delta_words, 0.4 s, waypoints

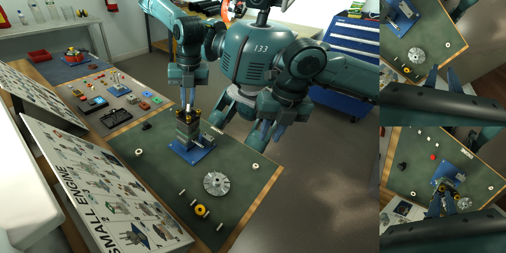R 1 334 489, 0 100 0, 100 0 2, 13. L 218 340 348, 0 100 0, 99 0 -11, 25. Base. Camera 528, 1 67 75, 100 -2 0

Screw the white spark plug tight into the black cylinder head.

R right 1 near 29 tipaway 0 L right 0 B500500500
